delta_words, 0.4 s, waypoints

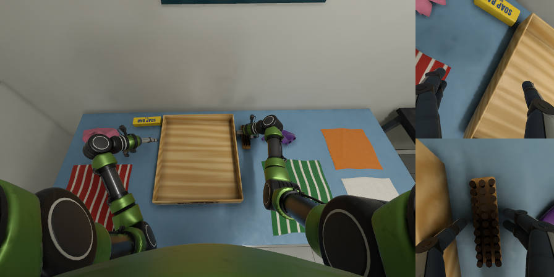R 224 878 523, -2 95 31, 100 3 -2, 61, tips 0 -40 146, 12 39 147, -12 39 147. L -320 740 376, 0 94 34, 91 -14 40, 126, tips 0 75 145, 12 -74 147, -12 -74 147. Base. Head 0 60. Camera 908, 0 87 49, 100 0 0

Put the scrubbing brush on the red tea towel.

R right 0 tipaway 0 close 16t500509500i500491500m500492500 L right 0 B500500500 E500500
